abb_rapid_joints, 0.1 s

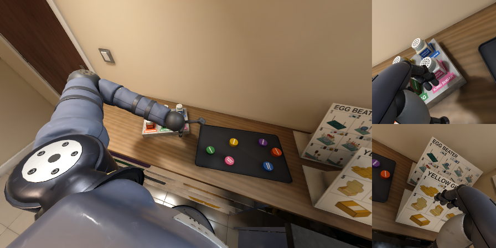R joints 58 105 -33 132 -87 73 -146, 379 -380 370, 0 0 -100, 100 0 0, 96, tips 15 -12 123, 21 106 124, 4 106 125, -13 107 122, -28 104 102. L joints 83 63 -112 133 33 -87 115, 427 285 106, 0 0 -100, -82 -58 0, 54, tips 14 -12 125, 24 -81 125, 7 -81 125, -10 -39 65, -21 -39 59. Torso joints 838. Base. Head 34 50. Camera 114 43 635, 53 35 -77, 55 -83 0
T_ROB_R: MoveAbsJ [58.2,104.9,-32.5,131.8,-86.5,73.0,-145.6], vmax, fine, tool0;
T_ROB_R: g_MoveTo 96.0;
T_ROB_R: Set_thumb [14.9,-12.0,123.1];
T_ROB_R: Set_index [21.1,105.6,124.2];
T_ROB_R: Set_middle [4.0,106.3,125.3];
T_ROB_R: Set_ring [-12.5,106.7,121.6];
T_ROB_R: Set_little [-28.2,104.4,102.2];
T_ROB_L: MoveAbsJ [83.2,63.4,-111.6,133.0,33.2,-87.0,115.5], vmax, fine, tool0;
T_ROB_L: g_MoveTo 54.4;
T_ROB_L: Set_thumb [14.5,-11.8,124.5];
T_ROB_L: Set_index [24.2,-81.3,125.4];
T_ROB_L: Set_middle [6.5,-81.1,125.1];
T_ROB_L: Set_ring [-10.1,-39.4,64.5];
T_ROB_L: Set_little [-21.3,-39.3,58.9];
Set_torso [838.4];
Set_base [0.0,0.0,0.0];
Set_head [33.5,50.4];

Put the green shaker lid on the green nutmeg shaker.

T_ROB_R: MoveAbsJ [58.2,104.9,-32.5,131.7,-86.4,73.0,-145.7], vmax, fine, tool0;
T_ROB_L: MoveAbsJ [79.8,48.6,-109.3,128.4,36.2,-94.9,125.4], vmax, fine, tool0;
T_ROB_L: Set_thumb [14.5,-11.9,124.5];
T_ROB_L: Set_index [24.2,-81.5,125.4];
T_ROB_L: Set_middle [6.5,-81.2,125.1];
T_ROB_L: Set_ring [-10.1,-40.4,65.5];
T_ROB_L: Set_little [-21.2,-39.2,59.7];
